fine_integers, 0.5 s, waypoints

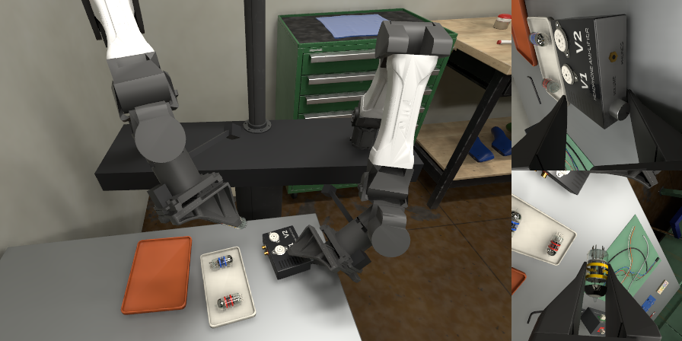R 430 -51 197, 39 41 -82, 56 61 57, 21. L 394 82 34, 21 -72 -66, -19 63 -75, 64. Camera 753 -9 583, -76 0 -65, 2 100 -2
43023,-5095,19717,10195,26064,7994,2101,39423,8246,3410,-4016,27303,-12397,6364

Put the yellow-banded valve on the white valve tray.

43449,-6191,15046,14484,27154,7948,1828,37324,14274,9262,-4019,27302,-12396,6664
